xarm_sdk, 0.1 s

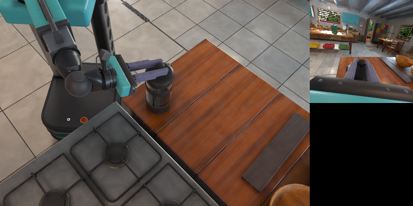R 428 520 187, -46 86 -23, 88 48 1, 31. Camera 972 512 849, -52 -1 -85, -4 100 2
arm.set_servo_cartesian([428.0, 520.0, 187.4, 177.5, -76.6, 121.0])
arm.set_gripper_position(203)

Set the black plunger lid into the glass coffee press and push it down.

arm.set_servo_cartesian([427.7, 520.2, 181.8, 177.5, -76.6, 121.0])
arm.set_gripper_position(157)
